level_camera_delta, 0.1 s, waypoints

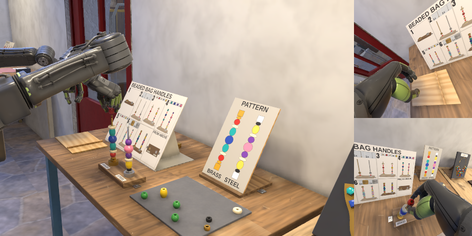R -230 311 1190, 0 95 30, 100 0 1, 8, tips 16 31 124, 15 63 126, 6 44 64, -10 42 57, -22 41 52. L -439 340 1440, 1 100 0, -60 1 -80, 25, tips 15 -27 125, 23 -67 125, 6 -66 126, -10 -40 66, -21 -39 60. Base. Camera 547, 0 27 96, 100 -2 0

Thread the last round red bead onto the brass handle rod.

R500509502500500500492t501506498i501493498m500500500r500500500l500500500 L500500500499500500501t500500500i500500500m500499499r500500500l501500499 B500501500
